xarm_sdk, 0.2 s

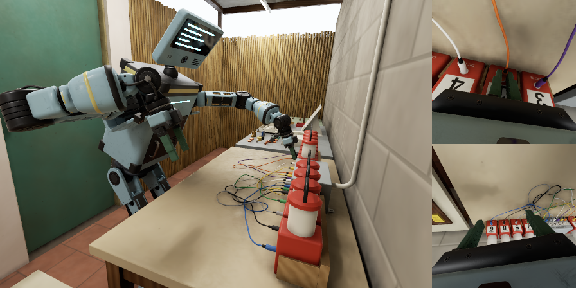R 395 -394 229, 40 11 -91, -25 97 0, 90. L 678 335 50, 42 0 -91, 0 100 0, 11. Base. Camera 728 -930 413, -37 90 -25, 92 39 3
right.set_servo_cartesian([394.8, -393.8, 229.2, 180.0, 24.6, -165.5])
right.set_gripper_position(697)
left.set_servo_cartesian([678.3, 335.1, 49.5, -180.0, 24.9, 179.9])
left.set_gripper_position(84)
base.move(0.0, 0.0, 0.0)

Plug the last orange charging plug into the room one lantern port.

right.set_servo_cartesian([394.3, -394.0, 228.9, 180.0, 24.6, -165.5])
left.set_servo_cartesian([677.6, 334.4, 51.5, -180.0, 24.8, 179.9])
left.set_gripper_position(161)
base.move(-0.1, 0.0, 0.0)
